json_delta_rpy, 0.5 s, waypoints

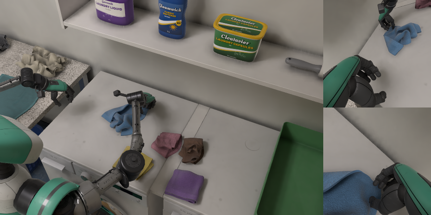R 756 -146 866, 4 1 -100, 99 11 4, 26, tips 15 27 123, 21 67 125, 4 69 125, -13 66 121, -27 68 109. L 547 148 977, 4 -3 -100, -84 54 -5, 35, tips 15 -22 124, 21 -71 125, 4 -72 125, -12 -72 122, -27 -74 109. Base. Camera -224 -719 2066, 62 30 -72, 44 -90 0

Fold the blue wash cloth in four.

{"right": {"position": {"x": 0.7, "y": -0.9, "z": -5.5}, "rotation": {"roll": -0.1, "pitch": 0.0, "yaw": -0.1}, "grip": 0.19, "thumb": {"thumb_x": 0.6, "thumb_y": 3.8, "thumb_z": 0.3}, "index": {"index_x": 0.0, "index_y": -3.4, "index_z": -0.3}, "middle": {"middle_x": 0.0, "middle_y": -3.9, "middle_z": 0.0}, "ring": {"ring_x": 0.0, "ring_y": -5.1, "ring_z": 0.0}, "little": {"little_x": 0.1, "little_y": -5.2, "little_z": 0.0}}, "left": {"position": {"x": 1.3, "y": -0.2, "z": -0.2}, "thumb": {"thumb_x": 0.1, "thumb_y": 0.3, "thumb_z": 0.1}, "index": {"index_x": 0.0, "index_y": -0.4, "index_z": -0.7}, "middle": {"middle_x": 0.0, "middle_y": -0.2, "middle_z": -0.7}, "ring": {"ring_x": 0.0, "ring_y": 0.1, "ring_z": 0.0}, "little": {"little_x": 0.0, "little_y": 0.2, "little_z": 0.0}}, "base": {"forward": 0.0, "left": -0.2, "turn_left": 0.0}}
